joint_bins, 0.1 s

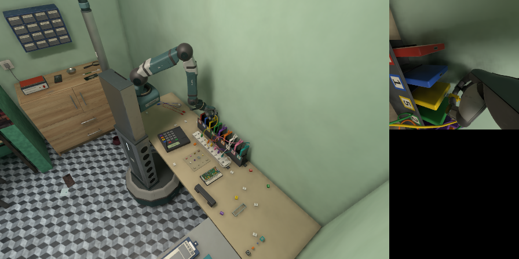R joints 48 54 124 -51 -57, 391 -392 179, -8 -66 -75, 99 -10 -1, 0, tips 18 37 107, 19 59 108, 7 45 63. Torso joints 806. Base. Camera -541 -1028 1249, 51 46 -73, 68 -73 1

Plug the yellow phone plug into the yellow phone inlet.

128 129 128 127 128 0 128 128 128 128 128 128 128 128 128 128 128 128 128
